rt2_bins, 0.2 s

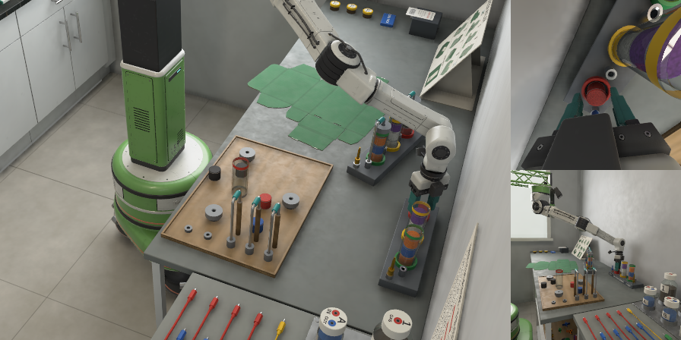R 921 -263 870, 0 -1 -100, -73 -68 0, 52. Base. Camera 933 -1699 2121, -26 71 -65, 92 38 6

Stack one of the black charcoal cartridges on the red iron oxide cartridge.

0 116 127 150 129 128 125 113 128 128 128
